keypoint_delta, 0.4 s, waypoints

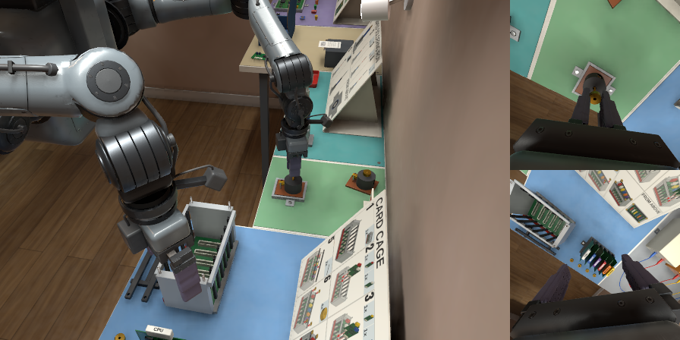R -137 495 361, 4 100 0, 61 -3 -80, 94. L 79 737 848, 0 100 0, 15 0 -99, 21. Base. Camera 825, -2 66 75, 100 3 0

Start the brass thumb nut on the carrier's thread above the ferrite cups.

R500500500 L501504502500500505500500495 B500501500
